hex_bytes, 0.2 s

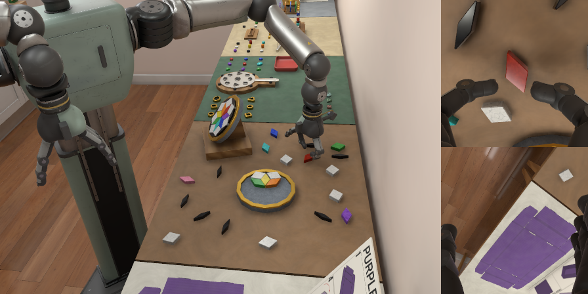R -354 522 712, 0 100 0, 87 0 50, 126, tips 0 -75 145, 23 74 147, 0 74 147, -23 74 147. L 228 821 1117, -2 100 6, 38 6 -92, 32, tips 0 25 129, 23 -102 129, 0 -24 131, -23 -102 129. Base. Camera 851, -4 57 82, 100 8 0

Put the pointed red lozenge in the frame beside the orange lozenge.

80080080080080080000080080080080080080080080080080080080080280C8948037FE81BCAB8007EF7FA80081080A8008197ED800814814800800800
